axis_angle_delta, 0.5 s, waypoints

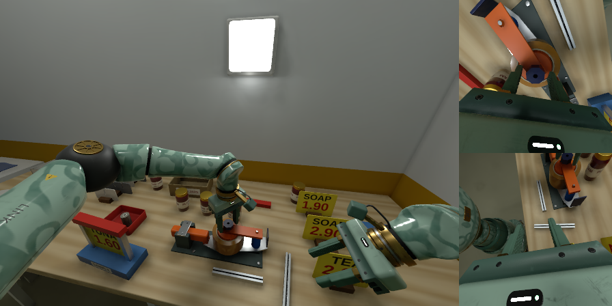R 419 -138 989, 1 71 -71, 100 0 1, 50. L 550 89 924, -1 -1 -100, -69 72 0, 50. Base. Camera 176 16 1358, 89 16 -42, 18 -98 0

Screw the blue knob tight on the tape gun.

right position: 0.0 0.0 0.0
left position: -0.1 -0.1 0.3; rotation: 0.00 0.01 1.00 63.5
base: 0.0 0.0 0.0
